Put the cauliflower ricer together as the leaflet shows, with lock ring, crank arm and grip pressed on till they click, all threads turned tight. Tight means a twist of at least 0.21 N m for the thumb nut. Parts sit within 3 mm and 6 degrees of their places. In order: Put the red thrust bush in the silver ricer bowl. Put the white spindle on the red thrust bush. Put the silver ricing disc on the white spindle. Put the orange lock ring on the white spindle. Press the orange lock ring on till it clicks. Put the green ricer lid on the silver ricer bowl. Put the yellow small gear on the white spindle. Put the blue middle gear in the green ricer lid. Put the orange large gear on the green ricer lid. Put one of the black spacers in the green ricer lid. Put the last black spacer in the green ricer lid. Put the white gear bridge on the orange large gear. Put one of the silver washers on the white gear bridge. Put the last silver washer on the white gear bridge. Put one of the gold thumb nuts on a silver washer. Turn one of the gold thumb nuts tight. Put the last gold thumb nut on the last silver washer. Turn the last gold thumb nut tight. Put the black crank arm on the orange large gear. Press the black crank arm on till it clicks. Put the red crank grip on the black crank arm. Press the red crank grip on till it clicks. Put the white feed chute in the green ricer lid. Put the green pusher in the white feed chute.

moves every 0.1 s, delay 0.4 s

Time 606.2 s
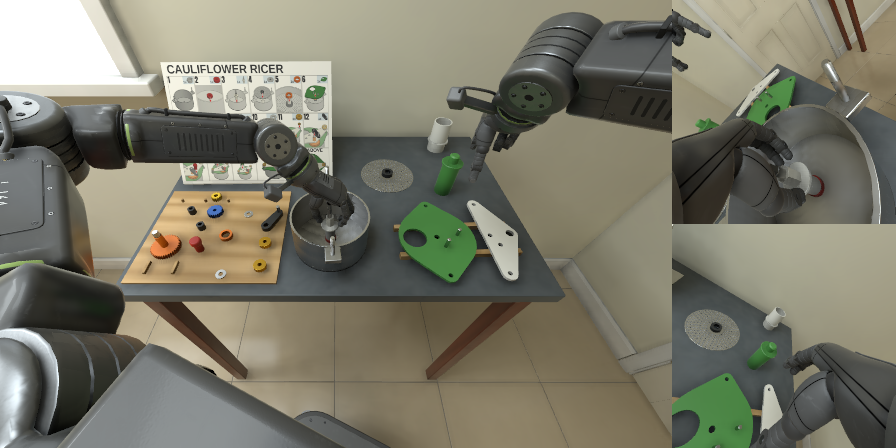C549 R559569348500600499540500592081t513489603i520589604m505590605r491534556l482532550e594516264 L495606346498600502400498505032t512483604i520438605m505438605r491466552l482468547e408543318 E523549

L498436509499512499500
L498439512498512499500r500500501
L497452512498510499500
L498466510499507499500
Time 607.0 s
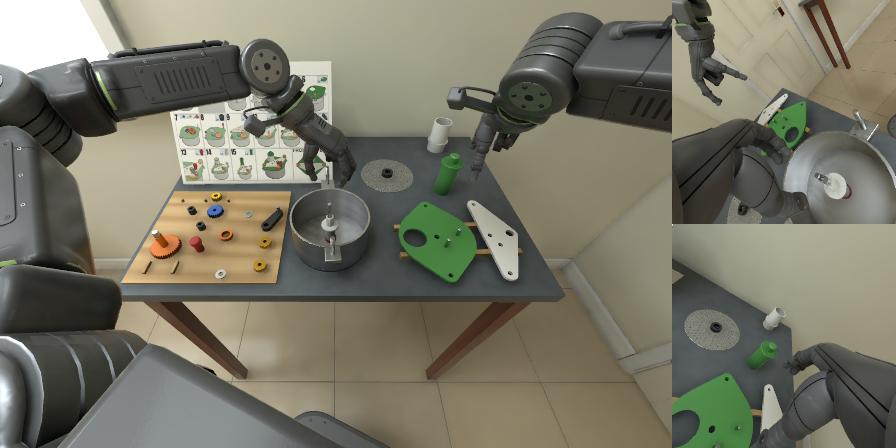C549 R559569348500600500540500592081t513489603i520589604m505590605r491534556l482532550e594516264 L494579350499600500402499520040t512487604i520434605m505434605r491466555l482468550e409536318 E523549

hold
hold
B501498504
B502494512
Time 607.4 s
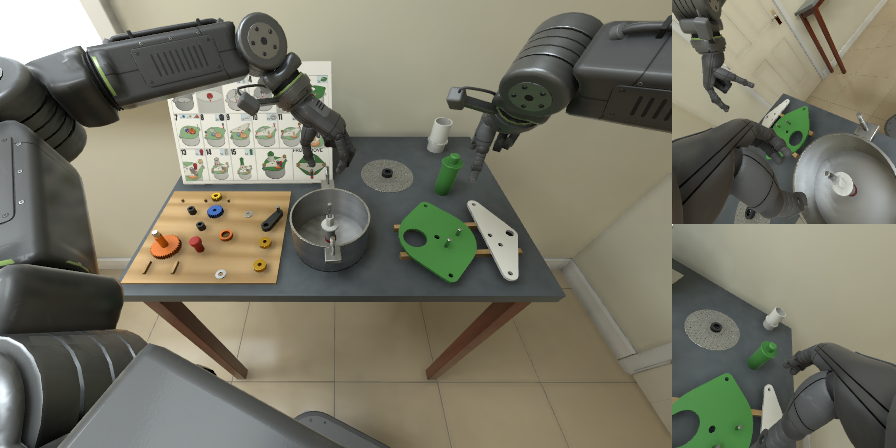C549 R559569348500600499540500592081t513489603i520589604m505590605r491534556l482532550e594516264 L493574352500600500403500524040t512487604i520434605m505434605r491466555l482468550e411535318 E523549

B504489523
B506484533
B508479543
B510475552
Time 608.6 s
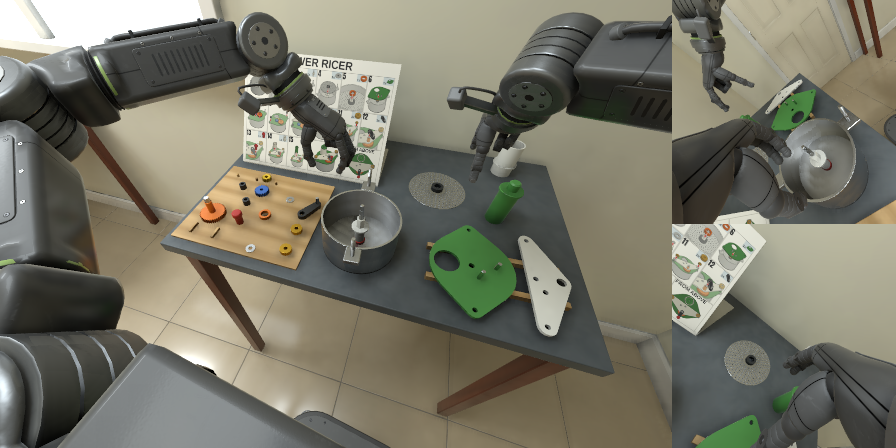C549 R559569348500600499540500592081t513489603i520589604m505590605r491534556l482532550e593516261 L493574352500600500403500524040t512487604i520434605m505434605r491466555l482468550e412535321 E523549

B514466571
B513469565
B511472558
B509476550
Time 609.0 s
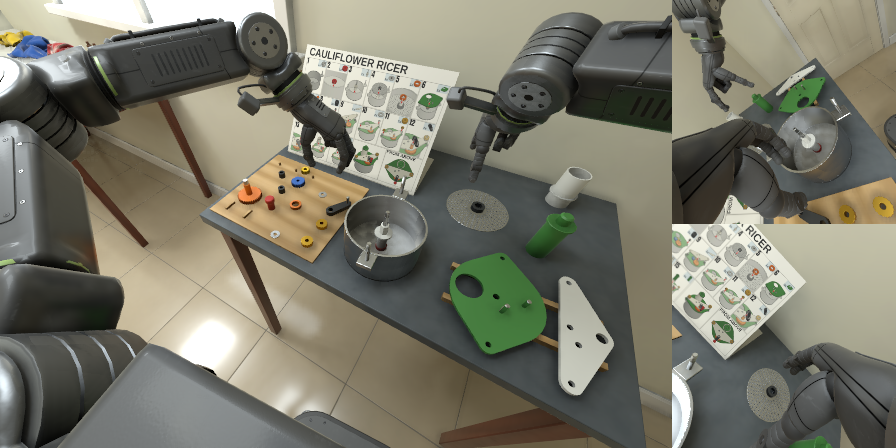C549 R559569348500600499540501592081t513489603i520589604m505590605r491534556l482532550e593516264 L493574352500600500403500524040t512487604i520434605m505434605r491466555l482468550e410535318 E523549

B507480541
B506485531
B504490521
B502495510
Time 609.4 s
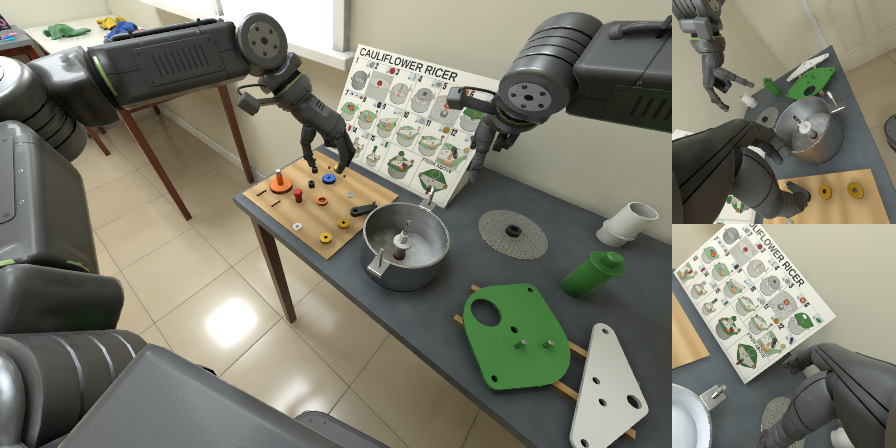C549 R559569348500600499540501592081t513489603i520589604m505590605r491534556l482532550e593516262 L493574352500600500403500524040t512487604i520434605m505434605r491466555l482468550e411535320 E523549

hold
hold
hold
hold
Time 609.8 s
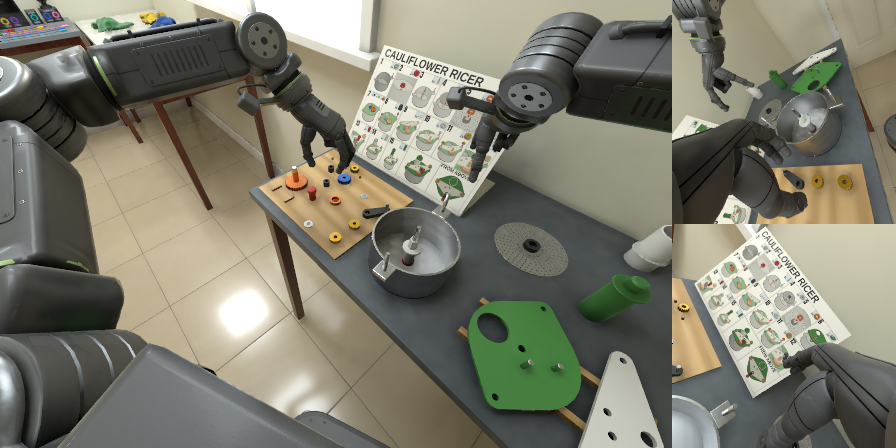C549 R558569348500600499540500592081t513489603i520589604m505590605r491534556l482532550e593516264 L493574352500600500403500524040t512487604i520434605m505434605r491466555l482468550e410535318 E523549

hold
E496503
E479518
E458537
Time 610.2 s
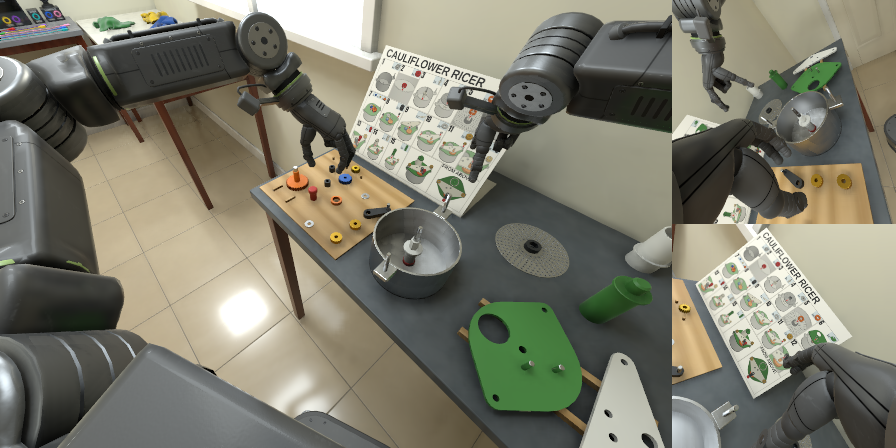C549 R559569348500600500540500592081t513489603i520589604m505590605r491534556l482532550e594516264 L493574352500600500403500524040t512487604i520434605m505434605r491466555l482468550e411535318 E523549

E446547
E455539
hold
hold
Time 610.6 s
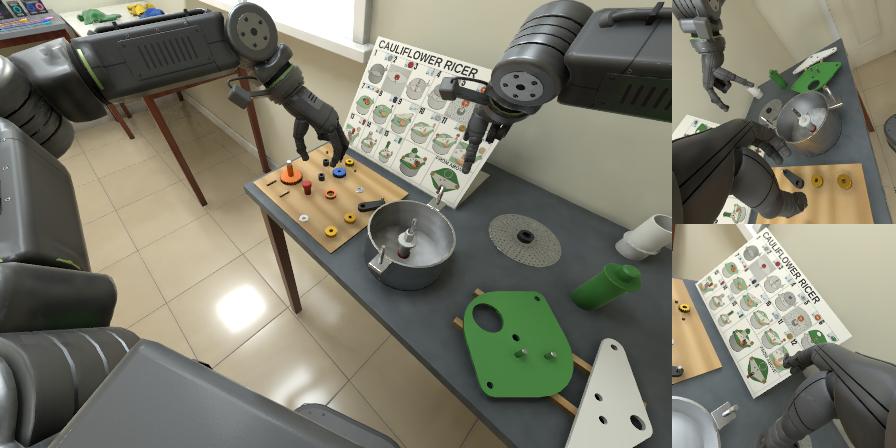C551 R553568351500600499536500593081t513489603i520589604m505590605r491534556l482532550e592516269 L488574353500600500402500519040t512487604i520434605m505434605r491466555l482468550e407534315 E521551

hold
hold
hold
hold
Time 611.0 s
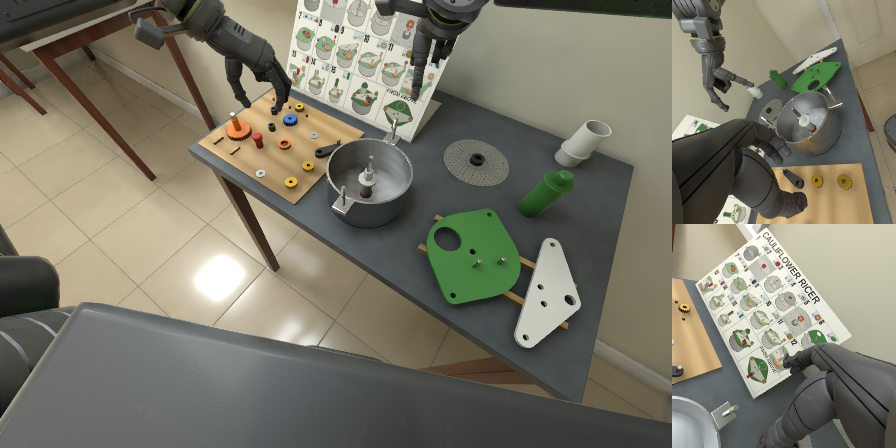C560 R531565361500600500519500598081t513489603i520589604m505590605r491534556l482532550e584513287 L466571351500600500400500502040t512487604i520434605m505434605r491466555l482468550e393531300 E510560

R502489499 L501488500
R506481499500498500500t500503501i500495501m500497500 L500479502t500499500
R520485500500495500500t500508501i500489501m500492500 L500481512t501495499i500502500m500502499
R536498501500492500500t500512501i500486501m500488500 L500492524500501500500t500499500i500501500m500501500
R551514503500487500500t500512500i500488500m500488500e538518485 L500512536500502500500t500496500i500502500m500502500
R560528505500483500500t500511500i500489500m500488500e543526482 L500530543500503500500t500502501i500500501m500500501
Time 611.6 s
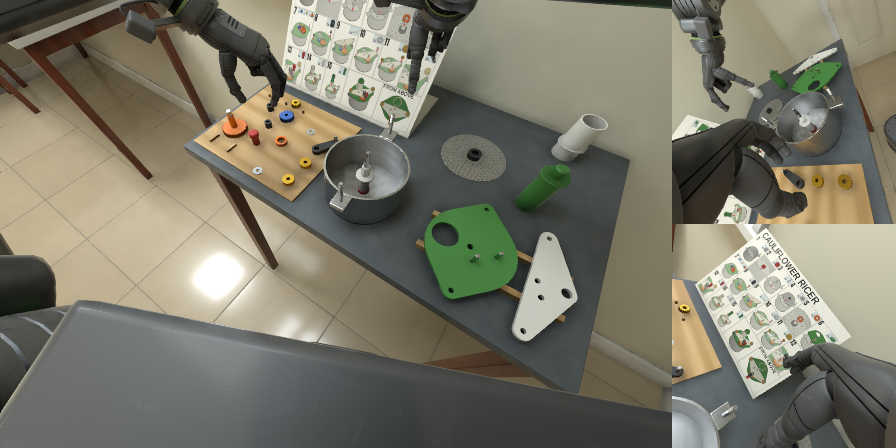C561 R531564362500600500518500598081t513489603i520589604m505590605r491534556l482532550e583512288 L466569351500600500400500501040t512487604i520434605m505434605r491466555l482468550e393531299 E510560

R563537505500480500500t500511500i500496500m500488500e544533481 L499544543501503500500
R562542504501478500500t500507500i500496500m500495500e541537481 L498552540501503500500t500502500
R560545504501477500500t500501500i500500499m500498500e536539482 L498558534501503500500
R558548503501477500500t500512499i500493499m500495499r500500499l501500499e530540484 L498562527501503500500
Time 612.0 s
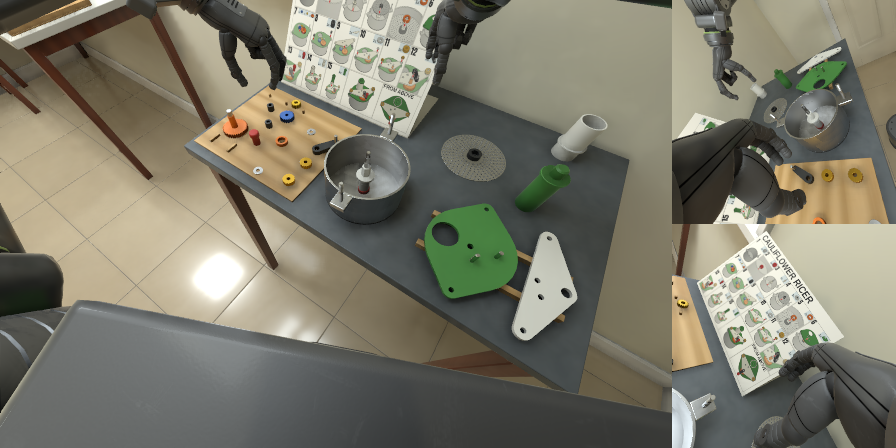C560 R541564363500600499508501600059t513503604i520573606m505576605r491534556l482532550e591514285 L465568360500600500400500502035t513484604i520436605m505436605r491466555l482468550e397530303 E510560

R556552504501477500500t500501500i500498500m500498500r501500500e523542489 L499565520501503500500i500500499
R552555504501478500500t501512499i500494500m500494499r500500499e516542494 L499565513
R546559503501480500500t500497500i500501500m500501500r500500501e510542498 L499556507
R537561502501483500500 L499544502
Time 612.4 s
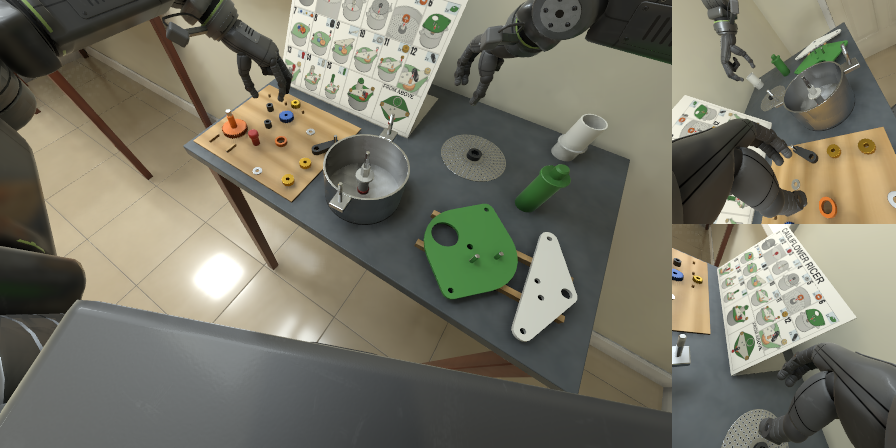C560 R561577364500600499484501599046t513510605i520568605m505569605r491534556l482532550e604525278 L465584372500600499400500506038t512486604i520435606m505435606r491466555l482468550e405537311 E510560

R525556500501488500500 L499527499
R513546499
R505529499
R501515498500499499500 L500501499
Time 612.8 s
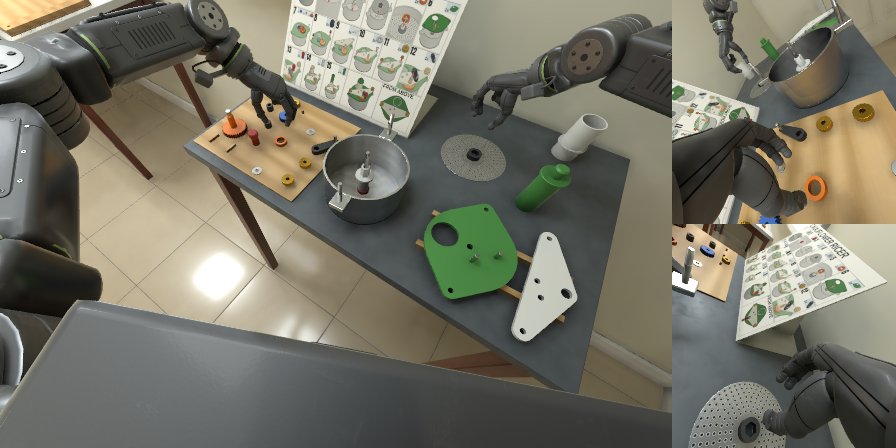C561 R576595366500600499461500592035t513517604i520564605m505565605r492534555l483533550e610538275 L464604377501600499400501508038t513486604i520435605m505435606r491466555l482468550e411546315 E510560

hold
hold
hold
hold
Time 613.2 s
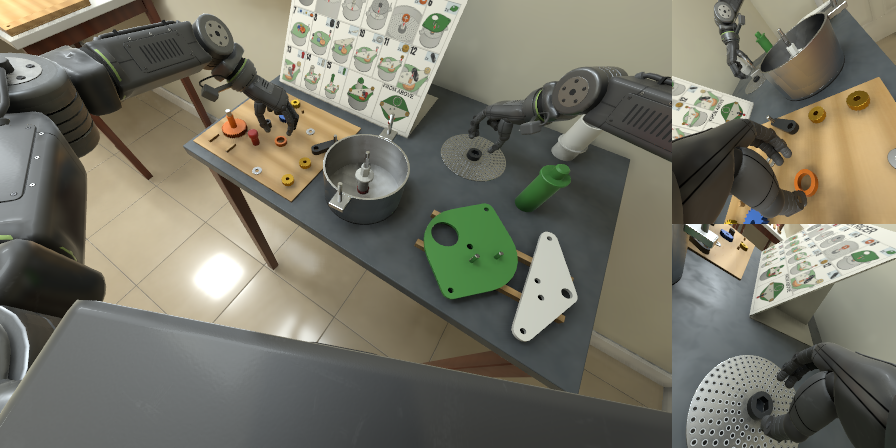C561 R581609366499600500454500589040t513513604i520566605m505566605r492534556l483533550e611547275 L464609377500600500400500508038t513486604i520435605m505435606r491466555l482468550e412549315 E510560

hold
hold
L499499498
R499498498
hold
L499498499
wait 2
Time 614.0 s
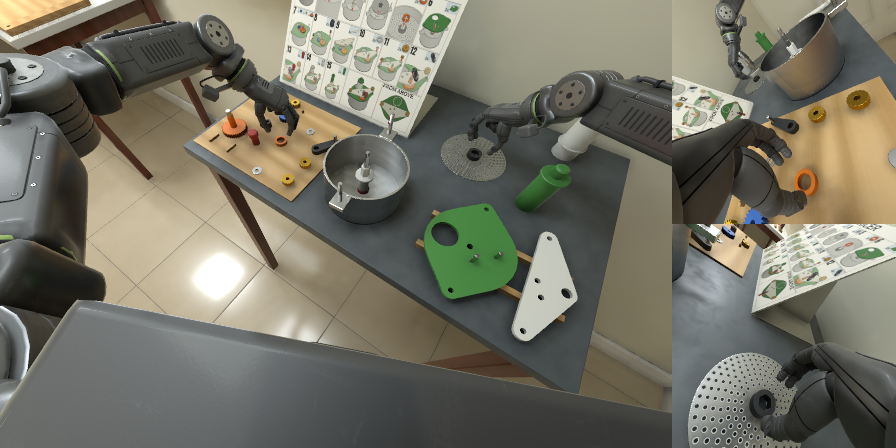C561 R581610366500600500453500589040t513513604i520566605m505566605r492534556l483533550e611548276 L464609377500600500400500508038t513486604i520435605m505435606r491466555l482468550e412550315 E510560

hold
R500508500
R500517501
R500522501500499500500
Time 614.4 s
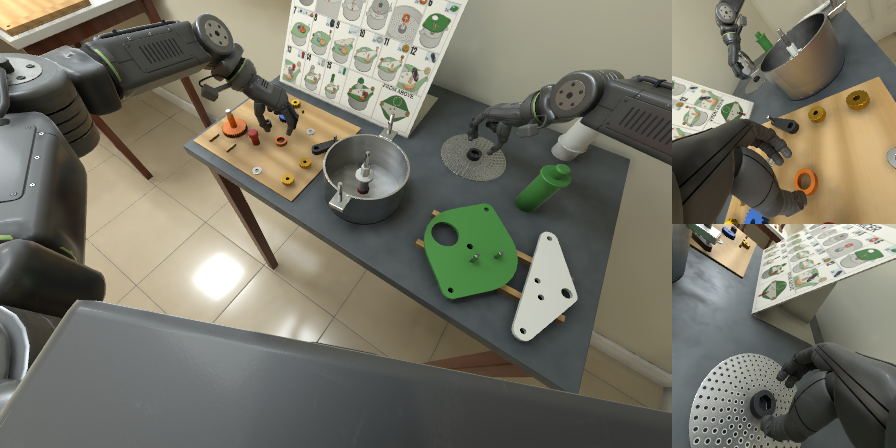C561 R581609366500600500453500589040t513513604i520566605m505566605r492534556l483533550e611548275 L464609377500600500400500508038t513486604i520435605m505435606r491466555l482468550e412550315 E510560

R500520500
R500514499
hold
hold
Rt500503500i500498500m500498500
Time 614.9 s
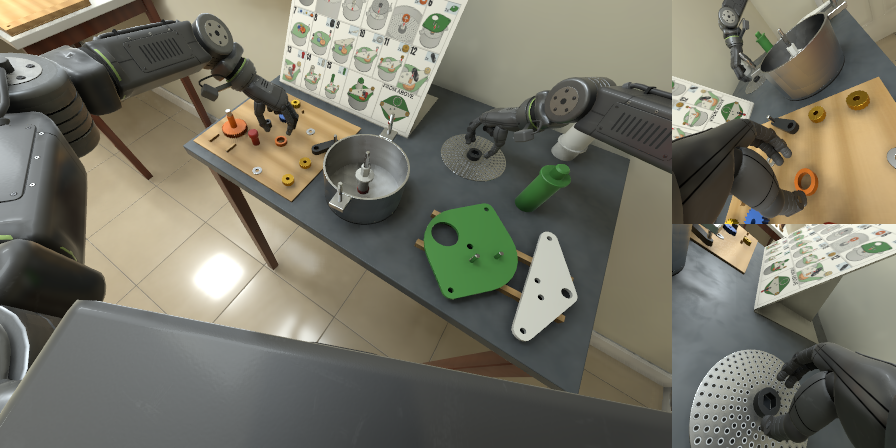C560 R581613366500600500453500588040t513513604i520566605m505566605r492534556l483533550e610550276 L464608377500600500400500508038t513486604i520435605m505435606r491466555l482468550e412550315 E510560

Rt500508500i500492500m500492500
Rt500511500i500489500m500489500
Rt500502500i500499500m500499500r500500499
Rt500506499i500499500m500500499r500500498
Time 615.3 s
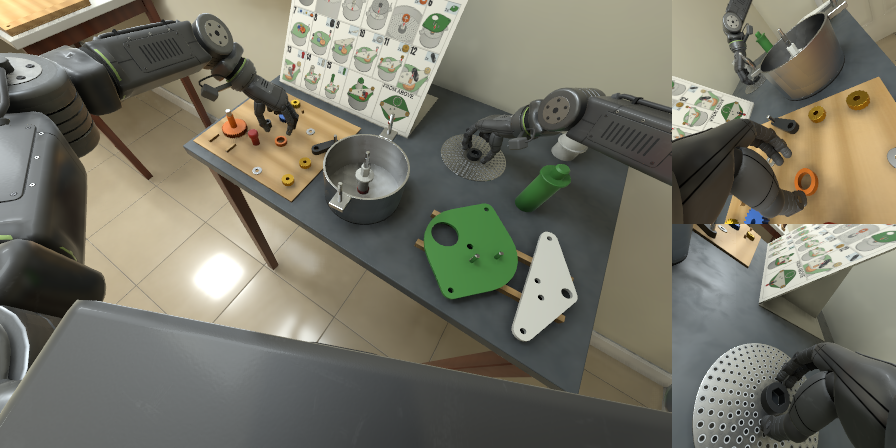C561 R581617366500600500453500588040t513513604i520566605m505566605r492534556l483533550e609552277 L464608377500600500400500508038t513486604i520435605m505435606r491466555l482468550e412550315 E510560

Rt501511497i499497499m500499499r500500497l500500498
R500497499i499495499m500496499
R499489499t501510498i499493499m500494499r500500497l501500498e499493502
R497477498501499500500l501500498e501487500
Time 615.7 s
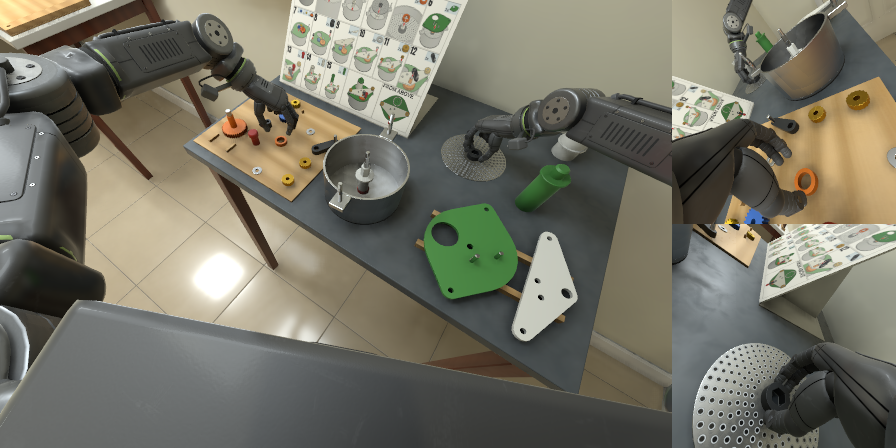C561 R581617366500600500453500588028t513519605i520560605m505559605r492534556l483533550e609552277 L464609377500600500400500508038t513486604i520435605m505435606r491466555l482468550e412550315 E510560

R490460495501496500500r500500498
R481447491500493500500m500496499r500500498l500500498
R470441487500490500500r500500498l500500498
R461440484500488500500
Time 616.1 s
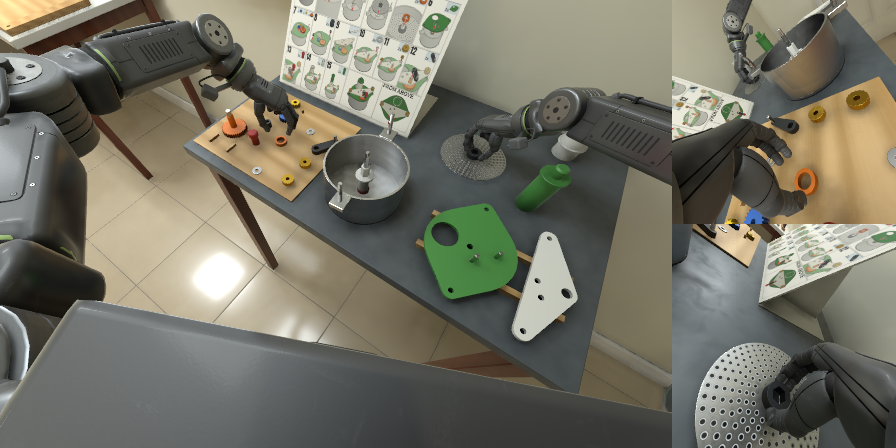C561 R581617366500600500453500588026t513521604i520561605m505560605r492534553l482533548e609552277 L464609377500600500400500508038t513486604i520435605m505435606r491466555l482468550e412550315 E510560

R453444481500487500500r500501498l500501499e497475501
R448448479500486500500e494476504
R444452477499485500500e491475506
R441456476499484500500
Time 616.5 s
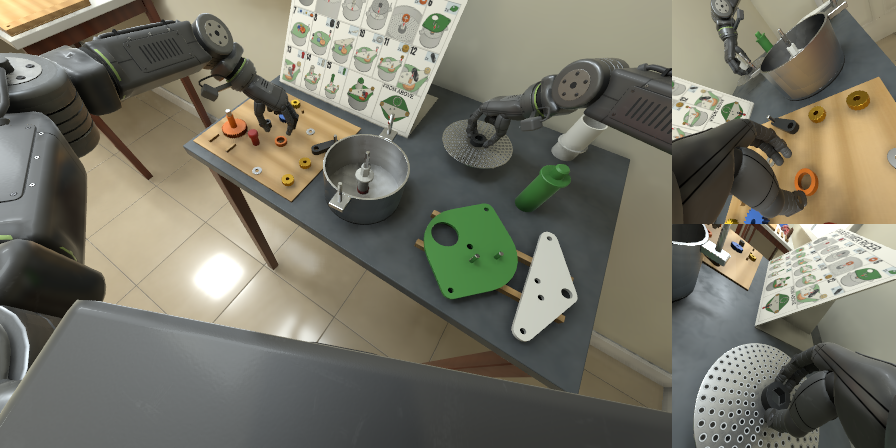C561 R576603364500600500448500585026t513521604i520560605m505559605r492533550l483533545e611545275 L464609377500600500400500508038t513486604i520435605m505435606r491466555l482468550e412550315 E510560

R438461474499484500500r499501499l500501499
R436465474500484500500
R434470473500484501500
R432475473500485501500e478485518
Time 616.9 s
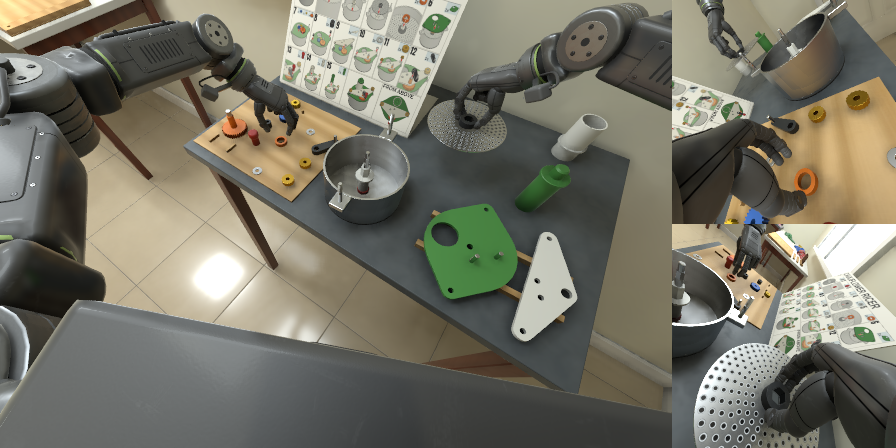C561 R561586359500600501436500577026t513521604i520560605m505559605r492534549l482534544e610537275 L464609377500600500400500508038t513486604i520435605m505435606r491466555l482468550e412550315 E510560

R431484472500486501500r500501499l500501499e475486520
R433495472500487500500e473489521
R442514476500488500500e475499521
R454530481500490500500e480508519
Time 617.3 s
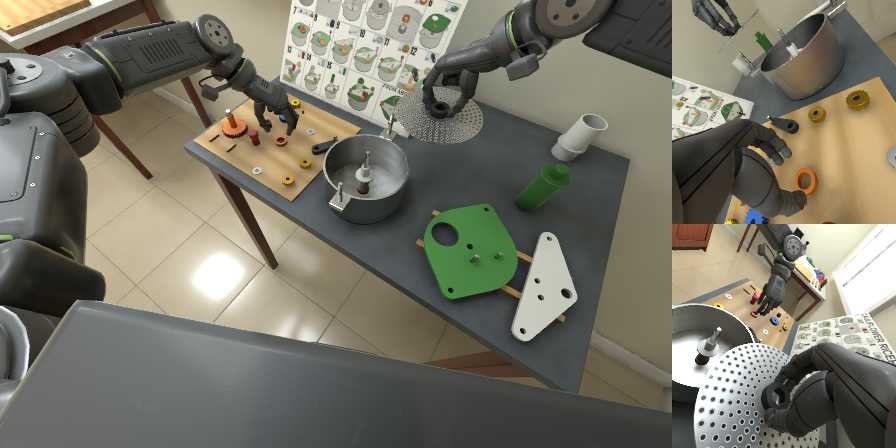C561 R541574351501600500423500564026t513521604i520560605m505559605r491535548l482535543e606531279 L464609377500600500400500508038t513486604i520435605m505435606r491466555l482468550e412550315 E510560

R471539487499493501500e487515515
R486538492
R495526496500498501500
R499514497
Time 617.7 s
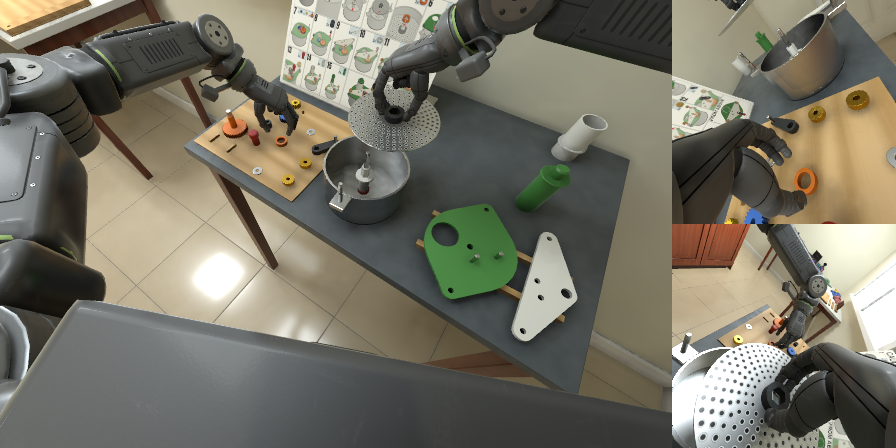C560 R520572343501600501415500552026t513521604i520560605m505559605r491536547l482535542e598527285 L464609377500600500400500508038t513486604i520435605m505435606r491466555l482468550e412550315 E510560

hold
hold
hold
hold
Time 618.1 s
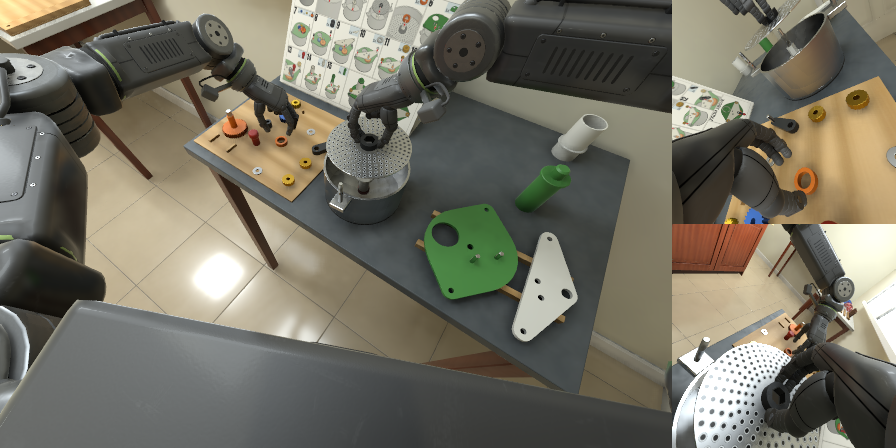C561 R513584340500600500412500547026t513521604i520560605m505559605r491536547l482536542e595531288 L464609377500600500400500508038t513486604i520435605m505435606r491466555l482468550e412550315 E510560

hold
hold
R502499499
hold
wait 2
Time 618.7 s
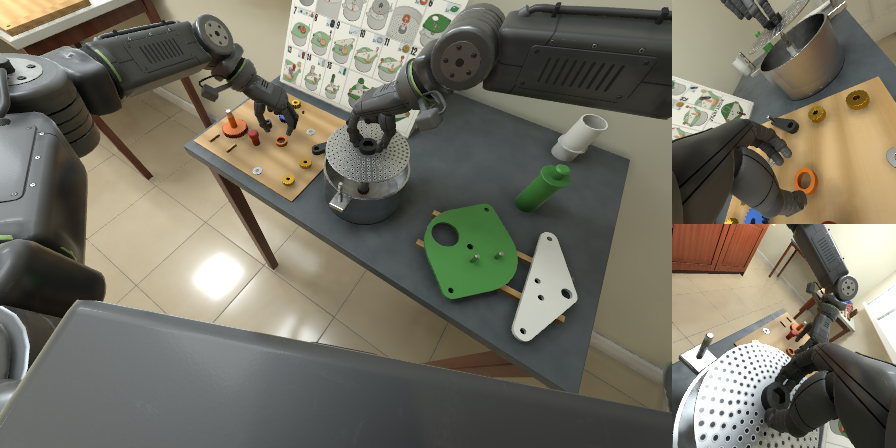C561 R513585340500600500412500547026t513521604i520560605m505559605r491536547l482536542e595532289 L464609377500600500400500508038t513486604i520435605m505435606r491466555l482468550e412550315 E510560

hold
R501503499
R501507499
R501510499
R501512499
R501515498
R501518498
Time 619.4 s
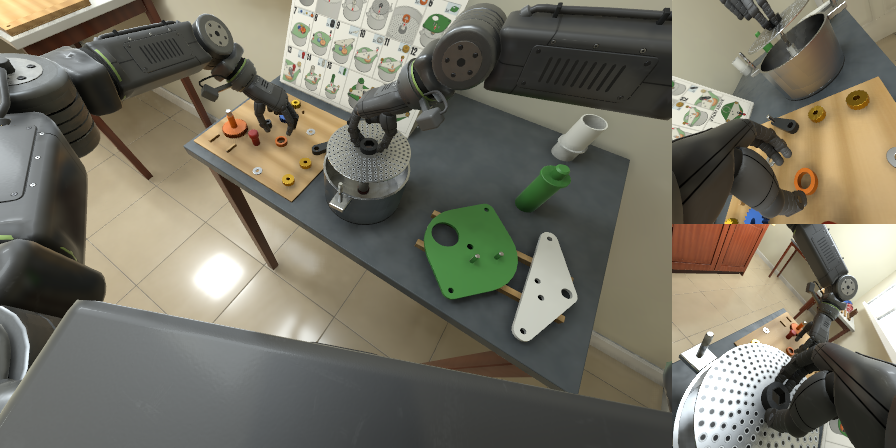C561 R513585340500600500412500547026t513521604i520560605m505559605r491536547l482536542e595532288 L464609377500600500400500508038t513486604i520435605m505435606r491466555l482468550e412550315 E510560

R500521498
R500521499
R500522499e498509503
R501522499
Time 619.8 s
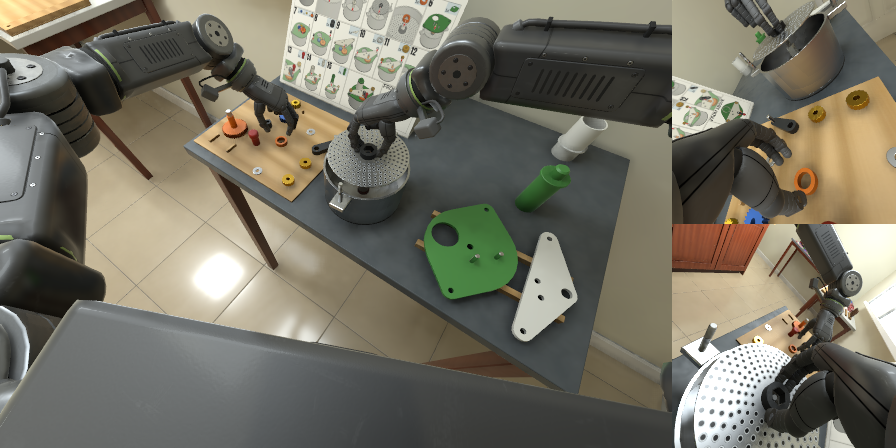C561 R513589340500600500412500547026t513521604i520560605m505559605r491536547l482536542e595534289 L464609377500600500400500508038t513486604i520435605m505435606r491466555l482468550e412550315 E510560

R501520498
R500517498
R500511498
hold
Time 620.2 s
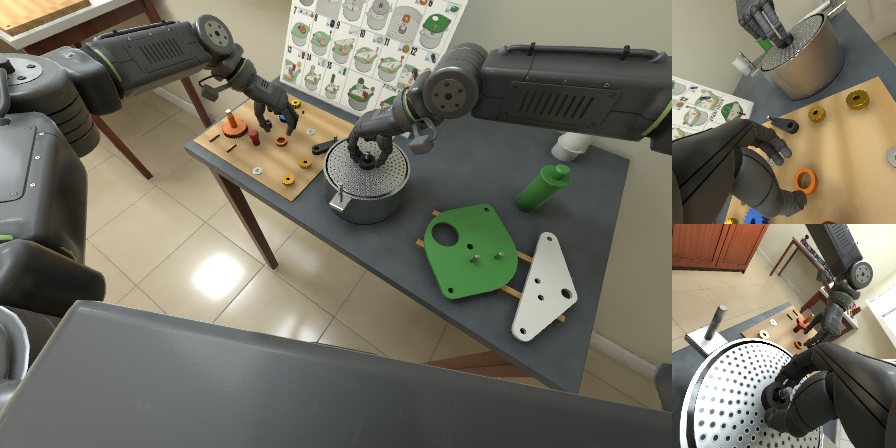C561 R513596340500600500412500547026t513521604i520560605m505559605r491536547l482536542e595538290 L464609377500600500400500508038t513486604i520435605m505435606r491466555l482468550e412550315 E510560

hold
hold
Rt500505499i500497499m500498499 L499509498500501501500
R501499499t501500500i500499500m500499500 L499517498
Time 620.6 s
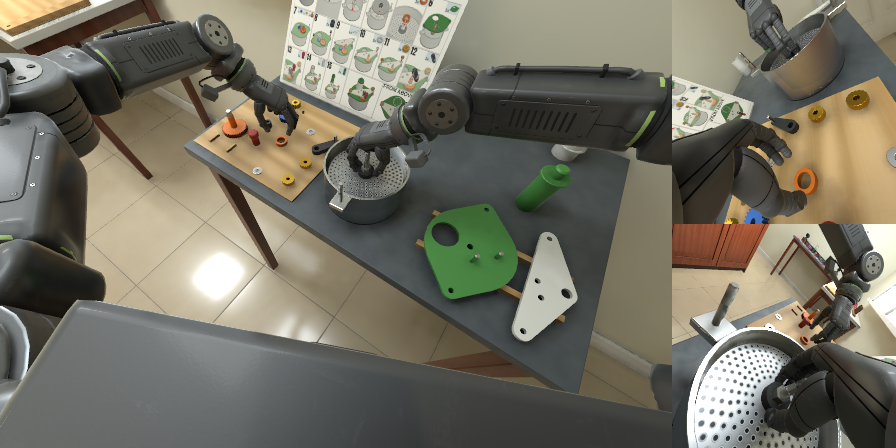C561 R513602340500600500412500547026t513521604i520560605m505559605r491536547l482536542e595540290 L464609377500600500400500508038t513486604i520435605m505435606r491466555l482468550e412550315 E510560

Rt500499500i500501500m500501500 L499522498
Rt500499500i500502500m500502500 L499520498e507509504
Rt500498500i500503500m500503500 L500514498
Rt500497500i500503500m500503500
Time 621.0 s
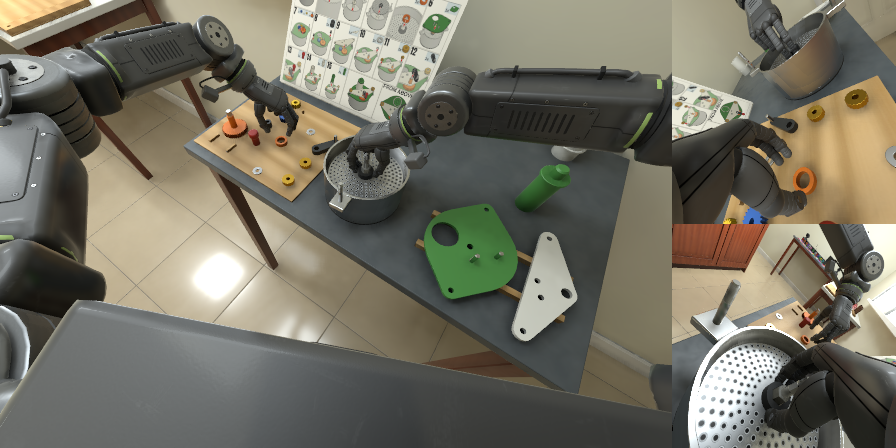C560 R513602340500600500412500547027t512520604i520560605m505559605r491536547l482536542e595540290 L464610377500600500400500509038t513486604i520435605m505435606r491466555l482468550e412550315 E510560

Rt500492500i500506500m500507500r500499503l500499503
L500500499t500497500i500502500m500504499
Rr500499506l501498505 Lt500492500i500508500m500509499
Rr500499504l500499502 Lt500489500i500511500m500511500
